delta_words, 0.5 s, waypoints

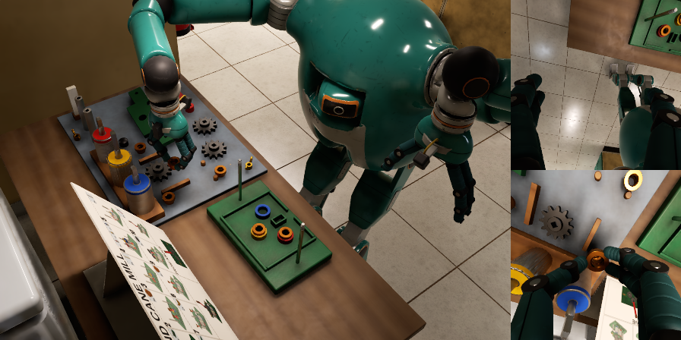R -174 799 790, 0 100 0, 91 0 -42, 19, tips 0 -18 145, 12 17 146, -12 18 147. L 300 622 556, 0 100 0, -70 0 71, 126, tips 0 75 145, 12 -74 147, -12 -74 147. Base. Camera 928, 1 73 69, 100 -2 0

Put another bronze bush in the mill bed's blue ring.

R right 122 down 11 near 81 ccw 26 close 15t500514494i500489496m500489497 L right 0 tipaway 0
